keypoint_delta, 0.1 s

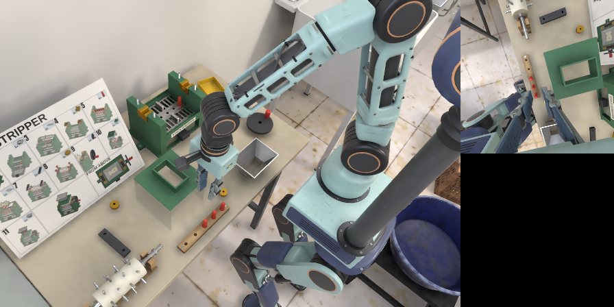R 50 810 490, 0 100 0, -76 0 65, 26. Base. Camera 1749, 11 80 60, 99 -13 0

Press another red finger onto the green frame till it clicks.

R505541481501500498500501498 B500500500
